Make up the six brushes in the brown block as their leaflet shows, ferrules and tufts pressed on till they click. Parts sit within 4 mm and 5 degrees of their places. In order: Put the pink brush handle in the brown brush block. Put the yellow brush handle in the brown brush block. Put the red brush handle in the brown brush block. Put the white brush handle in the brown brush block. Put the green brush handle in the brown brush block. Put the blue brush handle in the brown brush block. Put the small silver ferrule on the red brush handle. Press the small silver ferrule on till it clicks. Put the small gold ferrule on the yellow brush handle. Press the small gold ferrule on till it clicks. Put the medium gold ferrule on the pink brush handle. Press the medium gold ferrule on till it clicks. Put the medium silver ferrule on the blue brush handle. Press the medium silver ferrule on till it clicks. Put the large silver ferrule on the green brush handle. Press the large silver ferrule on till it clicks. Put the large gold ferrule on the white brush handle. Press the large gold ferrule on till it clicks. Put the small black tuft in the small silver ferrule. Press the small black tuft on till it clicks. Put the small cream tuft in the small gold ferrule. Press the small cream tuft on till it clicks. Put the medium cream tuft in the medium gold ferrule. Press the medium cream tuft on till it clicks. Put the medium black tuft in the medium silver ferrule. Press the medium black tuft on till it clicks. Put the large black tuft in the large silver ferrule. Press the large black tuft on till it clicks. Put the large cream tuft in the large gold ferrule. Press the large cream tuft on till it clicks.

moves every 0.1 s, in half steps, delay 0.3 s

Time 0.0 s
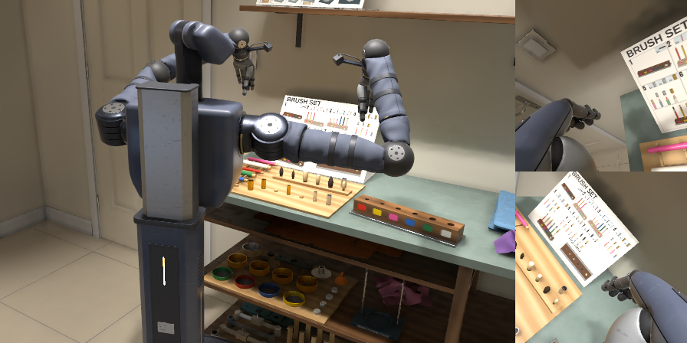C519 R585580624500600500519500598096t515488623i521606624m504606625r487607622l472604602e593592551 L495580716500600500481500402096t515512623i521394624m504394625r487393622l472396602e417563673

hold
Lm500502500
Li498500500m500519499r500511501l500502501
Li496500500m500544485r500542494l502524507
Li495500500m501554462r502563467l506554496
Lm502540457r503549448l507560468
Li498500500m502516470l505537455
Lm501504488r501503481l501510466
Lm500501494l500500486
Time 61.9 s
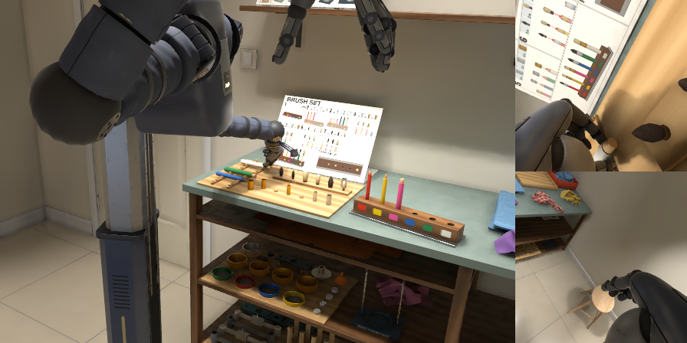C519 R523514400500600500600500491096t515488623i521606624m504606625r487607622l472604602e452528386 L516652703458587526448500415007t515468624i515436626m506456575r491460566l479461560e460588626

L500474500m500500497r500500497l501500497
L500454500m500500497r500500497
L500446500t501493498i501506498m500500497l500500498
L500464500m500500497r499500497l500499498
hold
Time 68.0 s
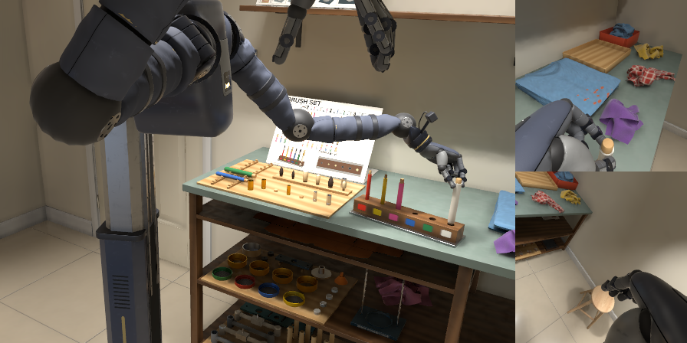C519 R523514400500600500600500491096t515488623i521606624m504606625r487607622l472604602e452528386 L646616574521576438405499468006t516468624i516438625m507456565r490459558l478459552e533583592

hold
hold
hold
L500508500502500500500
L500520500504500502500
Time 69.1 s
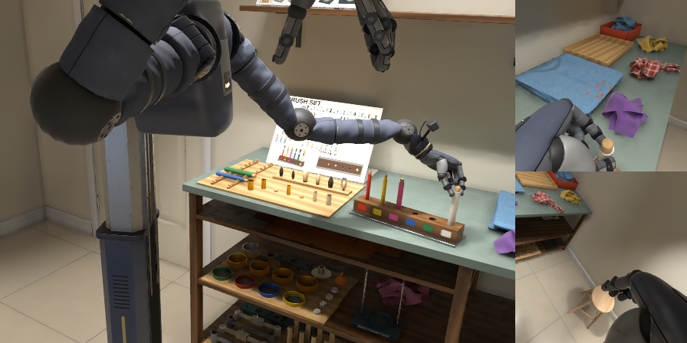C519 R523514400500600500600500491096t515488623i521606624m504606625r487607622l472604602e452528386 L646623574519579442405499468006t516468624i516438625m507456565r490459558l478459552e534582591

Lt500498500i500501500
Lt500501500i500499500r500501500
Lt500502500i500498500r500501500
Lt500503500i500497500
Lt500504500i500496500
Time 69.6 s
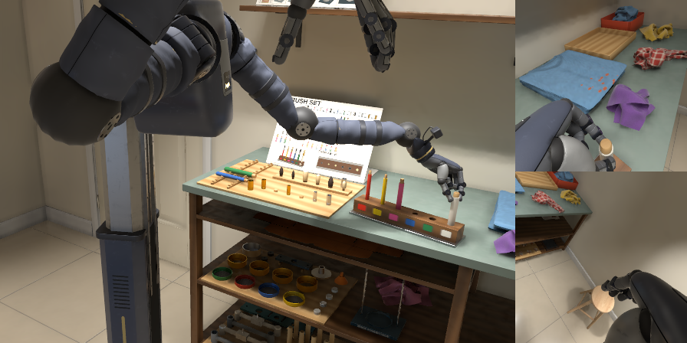C519 R523514400500600500600500491096t515488623i521606624m504606625r487607622l472604602e452528386 L646627574516585449405499468007t515468624i515438625m507456565r490458558l478459552e535581590

Lt500504500i500497500m500500502r500500502l500501502
Lm500502504r500502503l500501504
Lm500501507r500501506l500501503
L500500500
Lm500499504r500499503l500500502
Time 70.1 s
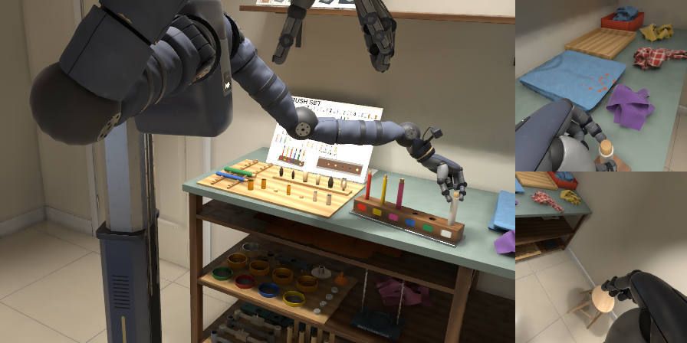C519 R523514400500600500600500491096t515488623i521606624m504606625r487607622l472604602e452528386 L646627574516585449405499468014t515473624i515433625m507456565r490459558l478459553e535581590

Lr500500502
Lm500499502r500500502
L500498500t500502500i500498500l501500502
L498488506
L496474512t500502500
L493458520l500501501
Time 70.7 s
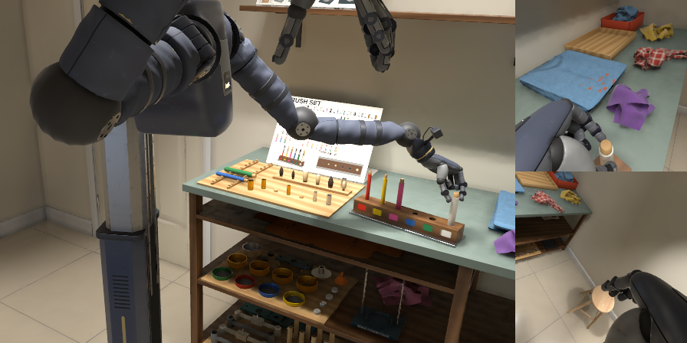C519 R523514400500600500600500491096t515488623i521606624m504606625r487607622l472604602e452528386 L646627574516585449405499468015t515474624i515432625m507457573r490460565l478460557e535581590

L487448526t500501500i499498500
L465456537502500502500t500501500
L440470548504498504500
L422484557506496506500
L414490559508494508500
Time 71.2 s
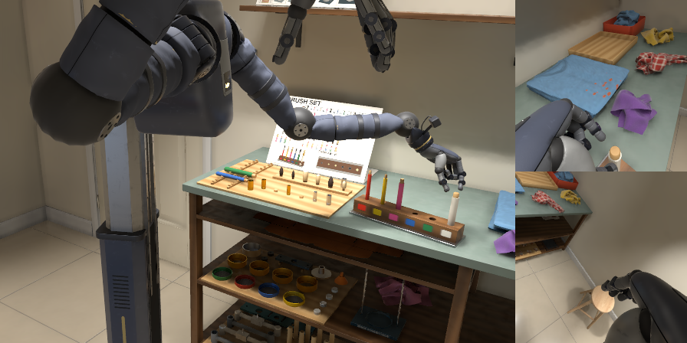C519 R523514400500600500600500491096t515488623i521606624m504606625r487607622l472604602e452528386 L645618578517585449405499468018t515476624i515430626m507456574r490460566l478461560e533582593

L412494559510492510500
L412496561512492512500
L414498561512492512500
L414498561512492512500
L412500561514490514500
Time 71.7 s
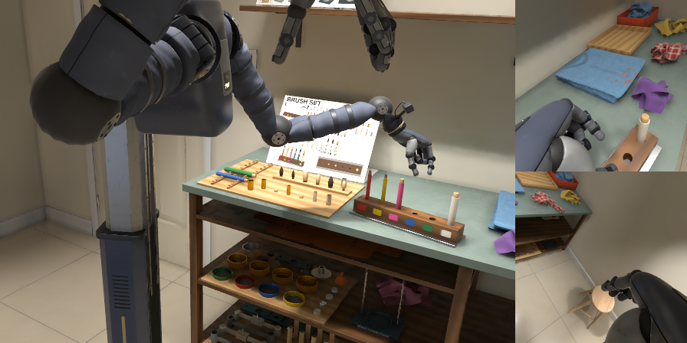C519 R523514400500600500600500491096t515488623i521606624m504606625r487607622l472604602e452528386 L624613593514589456407497463020t515477624i515429626m507456574r490460566l478461560e517591603

L412500561516490513500
L414502561516490513500
L414502561516488513500
L414502561517488515500
L414504559517488515500
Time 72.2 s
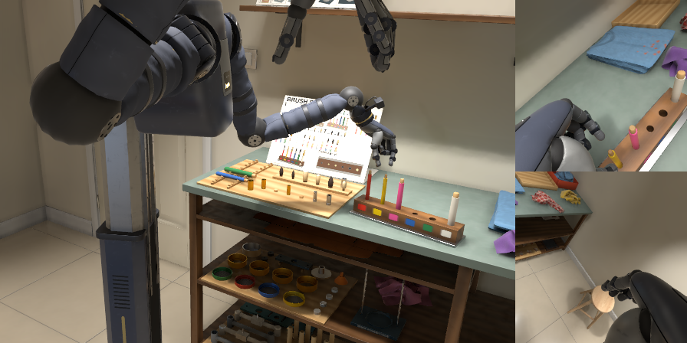C519 R523514400500600500600500491096t515488623i521606624m504606625r487607622l472604602e452528386 L600613610508595470412493454020t515477624i515429626m507456574r490460566l478461560e499594614

L414504561517488515500
L414504561517488515500
L416506561519488515500
L416508559519488515500
L414506559519488515500
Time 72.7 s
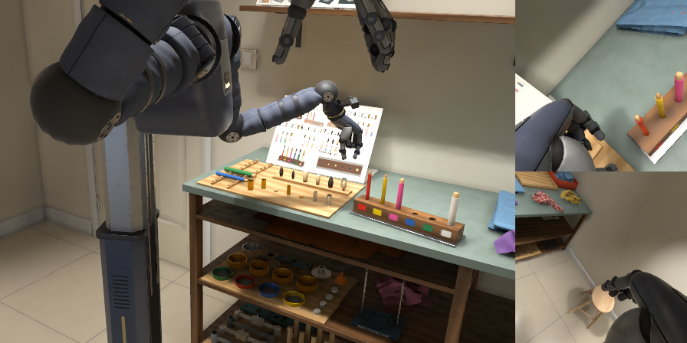C519 R523514400500600500600500491096t515488623i521606624m504606625r487607622l472604602e452528386 L576614626498599485419490442020t515477624i515429626m507456574r490460566l478461560e482593622

L414508561518488513500
L416510561516488513500
L416512559517488515500
L416514559519488515500
L416516559516488513500
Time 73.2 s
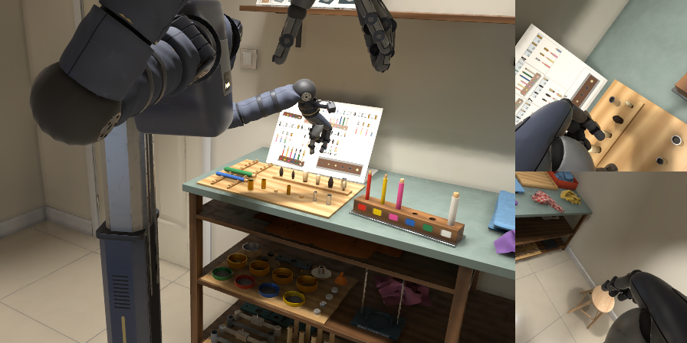C519 R523514400500600500600500491096t515488623i521606624m504606625r487607622l472604602e452528386 L550616645485599502428491431020t515477624i515429626m507456574r490460566l478461560e461588626

L416518559516488513500
L416522559516490513500e442476494
L418528559514490512500e444476490
L420534557514490512500e451480486
L424544555514490510500e459486481
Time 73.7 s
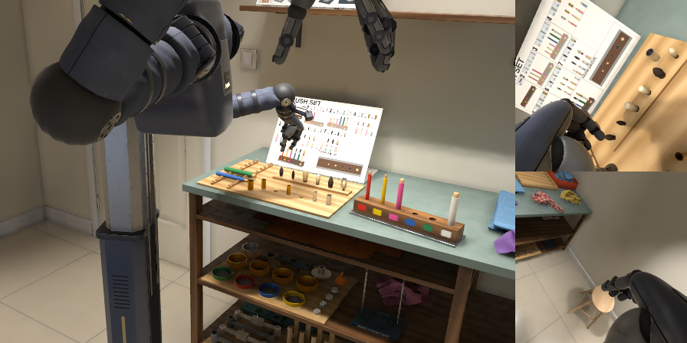C519 R523514400500600500600500491096t515488623i521606624m504606625r487607622l472604602e452528386 L529619660473595514437493423020t515477624i515429626m507456574r490460566l478461560e447584624

L430554550512492510500e467492479
L443564540512492508500e481500481
L459568529510494508500
L477562517506496506500
L490550506504498504500
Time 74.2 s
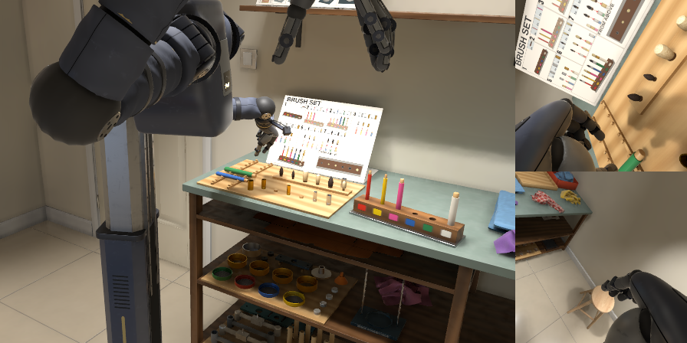C519 R523514400500600500600500491096t515488623i521606624m504606625r487607622l472604602e452528386 L507630676462590522444497417020t515477624i515429626m507456574r490460566l478461560e435580620

L498530500
L500510498502500500500
hold
L502498500
L502500500t500497500i500504500
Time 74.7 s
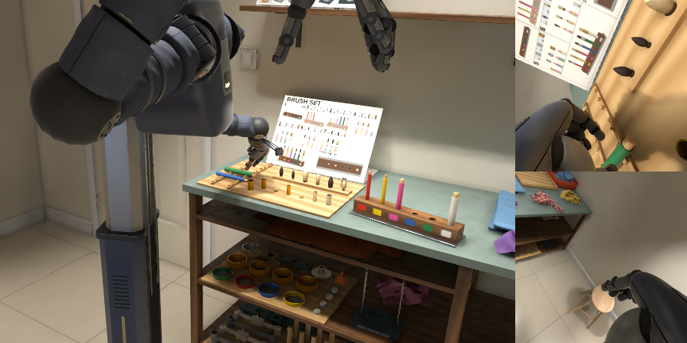C519 R523514400500600500600500491096t515488623i521606624m504606625r487607622l472604602e452528386 L501644680457587526448499415020t515477624i515429626m507456574r490460566l478461560e436582617

L502514500t501496499i501505499m500500499l501500499
L502526500t500497500i500503500m499500500l501500500
L502530500t500497500i500503500
L500526498t500500501i500500501m500500501
L500520498
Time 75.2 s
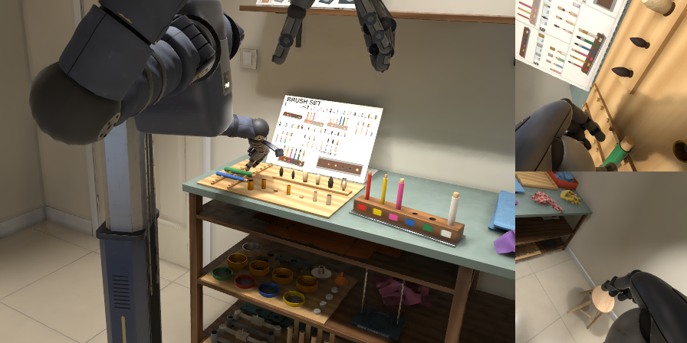C519 R523514400500600500600500491096t515488623i521606624m504606625r487607622l472604602e452528386 L501645680457586526448500415016t515475624i515432625m507456574r490460566l479461559e436583617

L500512500i500499500
hold
hold
Lt500495500i500506500
Lt500494500
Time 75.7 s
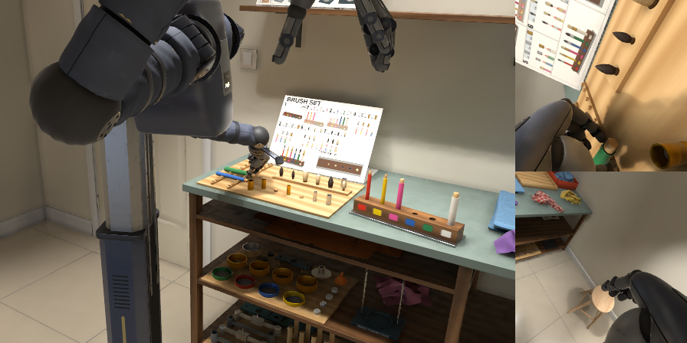C519 R523514400500600500600500491096t515488623i521606624m504606625r487607622l472604602e452528386 L502651680457587526448500415015t515474625i515432626m506456574r490460566l479461560e438585615

Lt500494500i500506500
Lt500495500i500505500
Lt500497499i500505499
Lt500493497i501509497m500500497r500499498l500500498
Lr500500497l500500497
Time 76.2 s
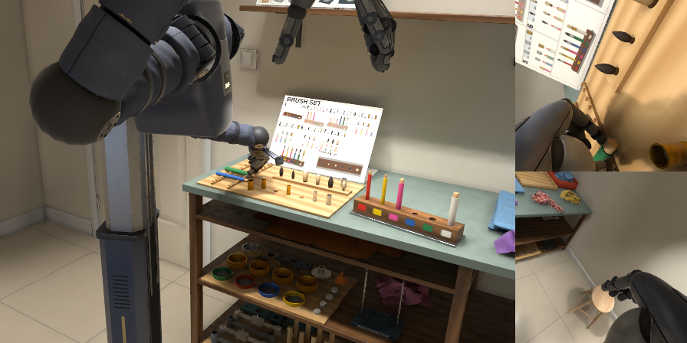C519 R523514400500600500600500491096t515488623i521606624m504606625r487607622l472604602e452528386 L502651680457587526448500415007t515469625i515437626m506456574r490460566l479461560e438585615

L498490500t501493498m500500497r500500497
L498476498m500500497r500500497l501500497
L500456498m500500497r500500497
L500446500t501492498i501507498m500500497r500500497l501499498e486482512
L500464500e490486512
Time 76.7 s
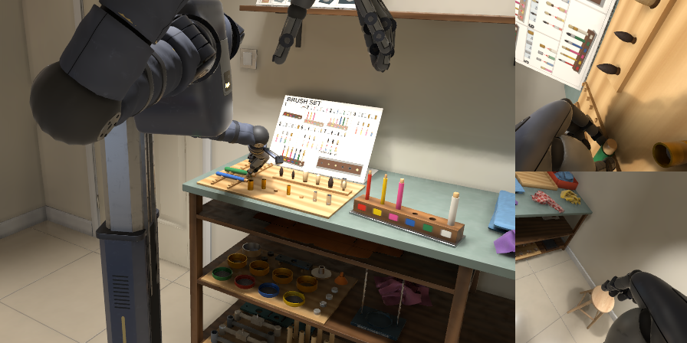C519 R523514400500600500600500491096t515488623i521606624m504606625r487607622l472604602e452528386 L501650680457586526448500415006t515469624i515439626m507456571r490460563l479461557e438585615

L500488500m500500497r500499498l500499498
hold
hold
L524476499498500498500m500500498r500499499l500499499
L550454498496500496500
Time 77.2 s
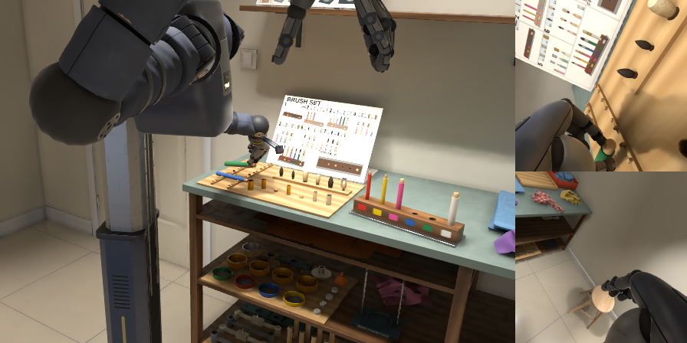C519 R523514400500600500600500491096t515488623i521606624m504606625r487607622l472604602e452528386 L501642679457587526448500415007t515469624i515439626m507456567r490460559l479460553e435582617

L576450493492504494500
L592456489486506490500r499499499
L602462485484506487500e563508534
L603468480481508485500
L601470475479510485500
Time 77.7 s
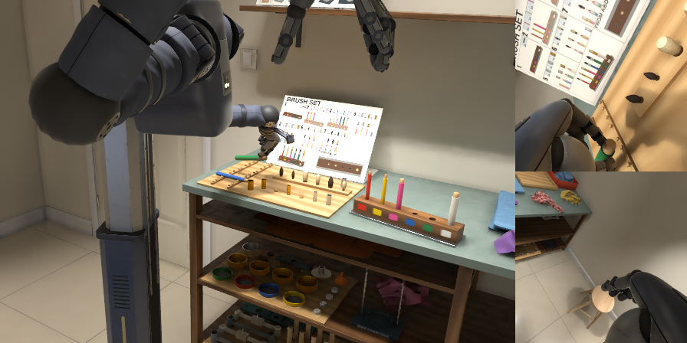C519 R523514400500600500600500491096t515488623i521606624m504606625r487607622l472604602e452528386 L513633678461589523446498416007t515469624i515439625m507456565r490459558l479459552e441583621

L599472471477510483500
L599474469477510483500
L599476465477510481500
L597478461475510479500e562504508
L595478457473510479500
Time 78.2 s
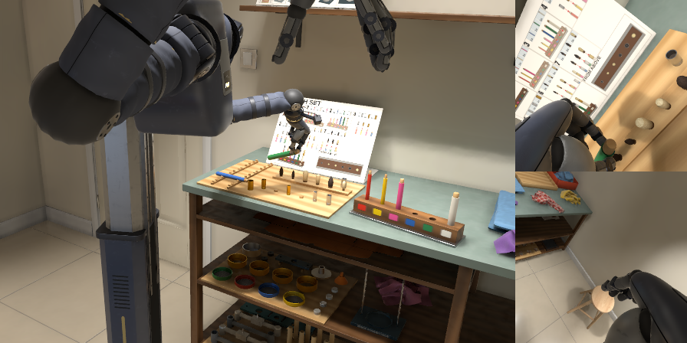C519 R523514400500600500600500491096t515488623i521606624m504606625r487607622l472604602e452528386 L542625671476597508439491422007t515469624i515439625m507456565r490458557l478459552e459586628

L593478455473512479500
L592480451473512479500
L590482447473512479500
L588482443473512479500
L584484439473512477500
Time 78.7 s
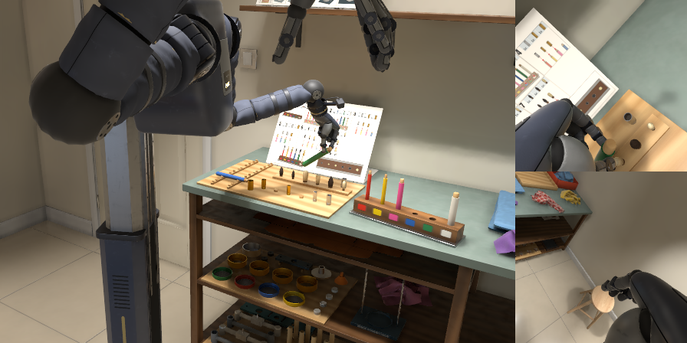C519 R523514400500600500600500491096t515488623i521606624m504606625r487607622l472604602e452528386 L571619658496599483428485432007t515469624i515439625m507456565r490458557l478459552e480587629

L584484437473510477500
L580486433473510479500
L578486431473512479500
L576486427473512479500
L573488425475510479500
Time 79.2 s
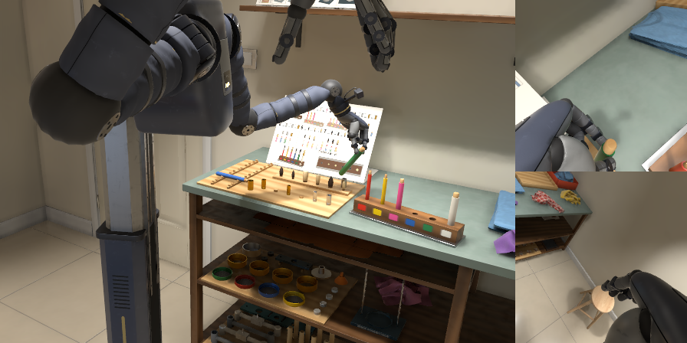C519 R523514400500600500600500491096t515488623i521606624m504606625r487607622l472604602e452528386 L593614642510592461419485444007t515469624i515439625m507456565r490458557l478459552e493589625

L571490422475510479500
L569490418475510481500
L565492416477510481500
L561496412479508483500
L557498410479508485500
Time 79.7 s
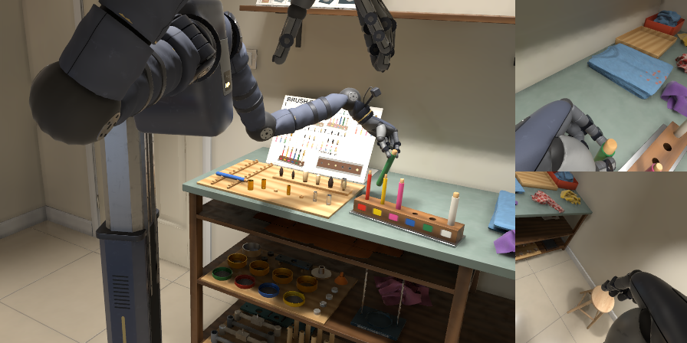C519 R523514400500600500600500491096t515488623i521606624m504606625r487607622l472604602e452528386 L614610621521576439411489456007t515469624i515439625m507456565r490458557l478459552e507590616

L553500408479508485500
L547506412484506487500
L539512421486504488500
L526520439490504490500
L515526459494502494500
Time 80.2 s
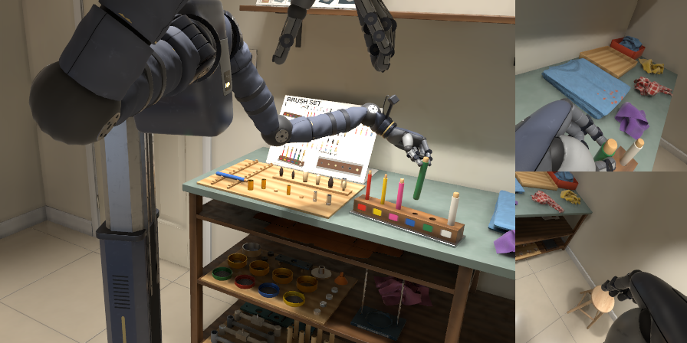C519 R523514400500600500600500491096t515488623i521606624m504606625r487607622l472604602e452528386 L630609596525559423406495466007t515469624i515439625m507456565r490458557l478459552e518590603

L507518480
L502506496
hold
hold
L498510502
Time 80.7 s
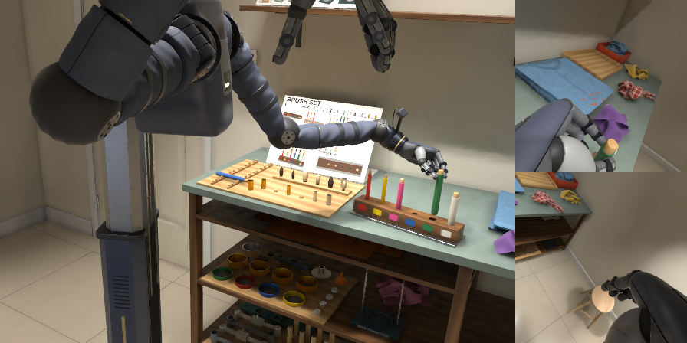C519 R523514400500600500600500491096t515488623i521606624m504606625r487607622l472604602e452528386 L636614583526553419405499468007t515469624i515439625m507456565r490458557l478459552e523589594

L498520502
L500520502
L500512500
L500508500
L500508500
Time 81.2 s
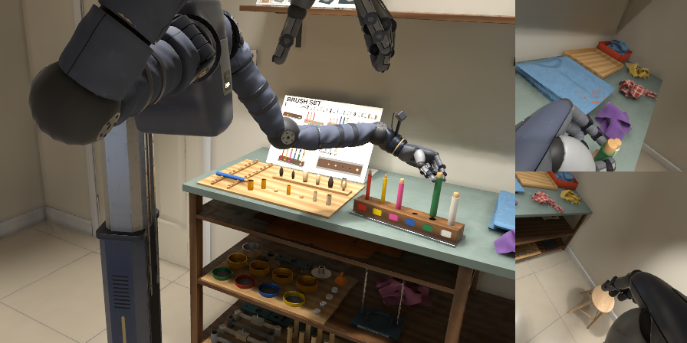C519 R523514400500600500600500491096t515488623i521606624m504606625r487607622l472604602e452528386 L636616584527553419405499468007t515469624i515439625m507456565r490458557l478459552e523590594

L500504500
hold
hold
L500510500504500502500
L500520498510500504500
L500522498522500507500
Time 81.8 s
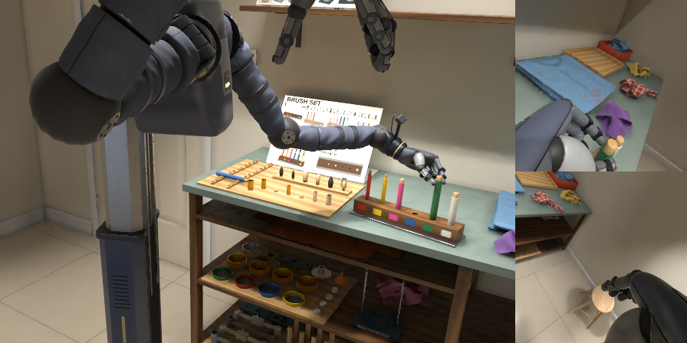C519 R523514400500600500600500491096t515488623i521606624m504606625r487607622l472604602e452528386 L636618584527553419405499468007t515469624i515439625m507456565r490458557l478459552e523589594

L500520496532500511500
L500518496534502513500
L502516496534502513500
L502510496534500511500
L502506496530500509500t500494499i501505499
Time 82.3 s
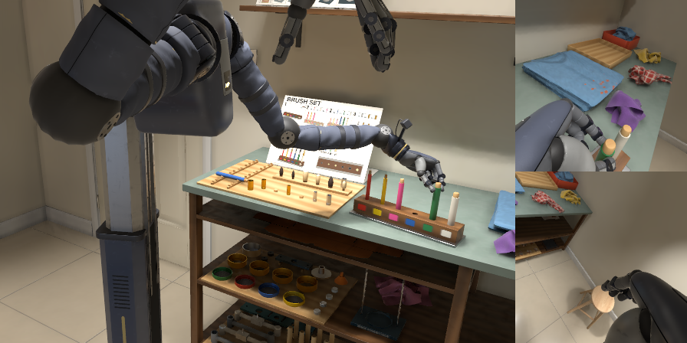C519 R523514400500600500600500491096t515488623i521606624m504606625r487607622l472604602e452528386 L636624583522568430405498468007t515469624i515439625m507456565r490458557l478459552e523589594

L502502496518500505500t500498500i500502500
L500500498t500501500i500499500
L498500500502500502500t500502500i499498500
Lt501503500i500497500
Lt501504500i500496500
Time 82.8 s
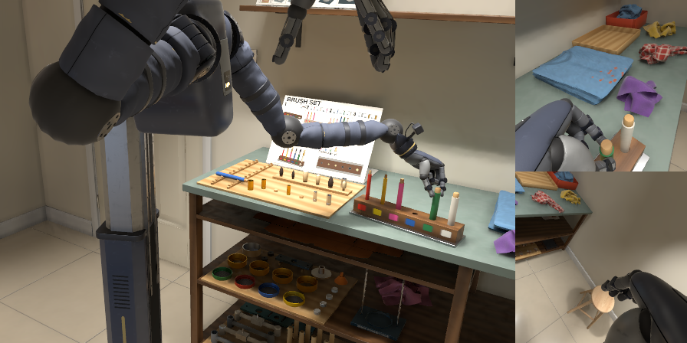C519 R523514400500600500600500491096t515488623i521606624m504606625r487607622l472604602e452528386 L636627583516584449405498468007t515469625i515438626m507456565r490458557l478459552e525588594

Lt500503500i500495500m500501503r500501504l500501502
Lm500502504l501503503
Lm500501507l501503504
Lr500500502l501502503
Lm499499504r500500502l500500502
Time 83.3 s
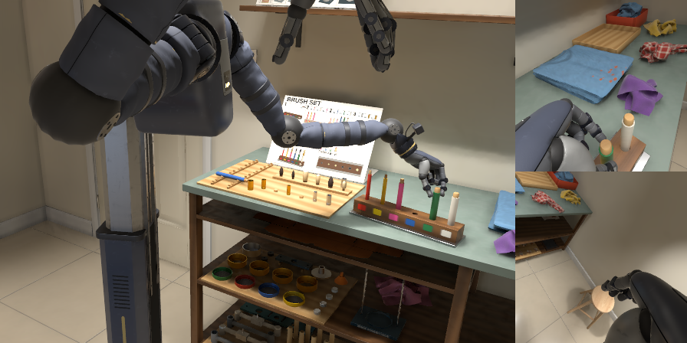C519 R523514400500600500600500491096t515488623i521606624m504606625r487607622l472604602e452528386 L636627583515585449405498468014t515474625i515433626m507456566r490459560l478459553e525588594

Lr500500502l500500502
Lm500500502r500500502
Lm500500502r500500502
Lr500500502l500499501
hold
Ll500499501
L500498502t500502500i500499500
